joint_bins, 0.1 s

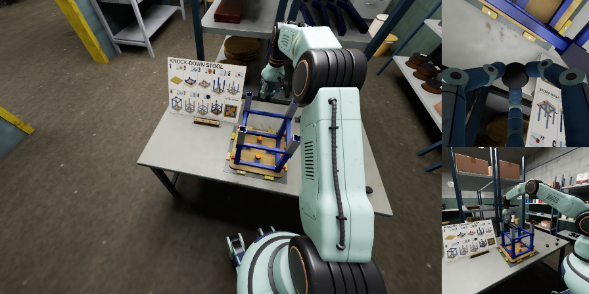R joints 14 46 53 2 73 -80, 621 -155 268, 0 0 -100, 42 91 0, 26, tips 0 -21 145, 18 11 145, -18 10 145. Torso joints 267. Base. Camera 42 195 783, 54 -12 -84, -21 -98 0

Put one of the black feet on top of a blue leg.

124 119 134 127 131 132 19 128 128 128 128 128 128 128 128 128 128 128 128 128
